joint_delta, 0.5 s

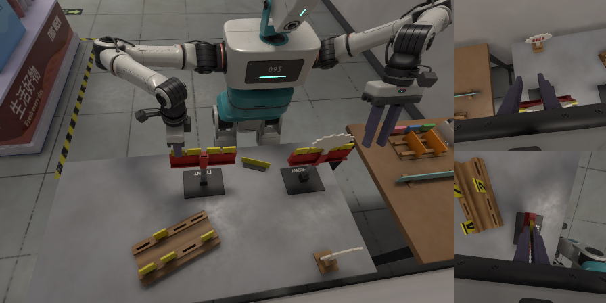R joints 140 72 -123 118 -73 99 132, 361 -358 1018, 0 -5 -100, -100 0 0, 5. L joints 148 40 -117 101 -66 82 -127, 489 199 1175, 42 0 -91, 0 -100 0, 35. Torso joints 330. Base. Camera 807 -293 1676, -54 13 -83, 14 99 6

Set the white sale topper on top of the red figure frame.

R500500500500499499500519 B500500500
